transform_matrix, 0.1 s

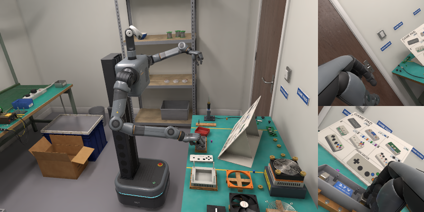R 567 -337 37, 52 7 -85, 85 1 52, 0, tips 23 44 81, 23 47 124, 6 44 75, -13 40 67. L 497 422 357, 37 -22 -90, -86 27 -42, 7, tips 16 -29 124, 25 -63 125, 6 -44 75, -13 -40 67. Base. Camera 646 -1534 910, -24 87 -44, 97 23 -8
right matrix: -0.044 0.853 0.520 0.567 0.997 0.008 0.071 -0.337 0.057 0.522 -0.851 0.037; gripper: 0.000; thumb: 0.023 0.044 0.081; index: 0.023 0.047 0.124; middle: 0.006 0.044 0.075; ring: -0.013 0.040 0.067
left matrix: -0.338 -0.864 0.374 0.497 -0.937 0.273 -0.216 0.422 0.084 -0.423 -0.902 0.357; gripper: 0.007; thumb: 0.016 -0.029 0.124; index: 0.025 -0.063 0.125; middle: 0.006 -0.044 0.075; ring: -0.013 -0.040 0.067
base: 0.000 0.000 0.000

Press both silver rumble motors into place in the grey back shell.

right matrix: -0.041 0.859 0.510 0.566 0.998 0.008 0.068 -0.338 0.054 0.512 -0.858 0.021; thumb: 0.024 0.044 0.080; index: 0.024 0.047 0.124; ring: -0.013 0.040 0.068
left matrix: -0.338 -0.864 0.373 0.499 -0.937 0.273 -0.216 0.421 0.085 -0.422 -0.902 0.355; index: 0.025 -0.062 0.125; middle: 0.006 -0.044 0.074; ring: -0.013 -0.041 0.066
base: 0.000 0.000 -0.001
